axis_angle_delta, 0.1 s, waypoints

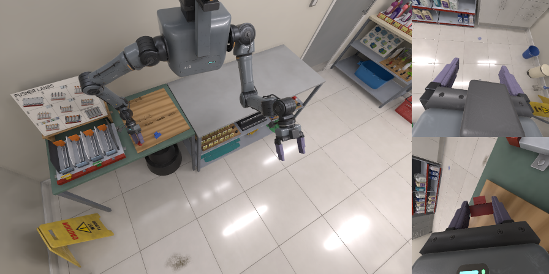R 127 -464 911, 68 11 -73, -49 -67 -56, 51. L 674 219 1366, 78 0 -62, 0 -100 0, 94. Base. Camera 853 -270 2075, -46 20 -87, 33 94 4

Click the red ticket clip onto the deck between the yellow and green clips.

right position: 0.0 0.6 0.0; rotation: 0.92 0.26 -0.28 8.9; gripper: 4.1
base: 0.0 0.0 0.0
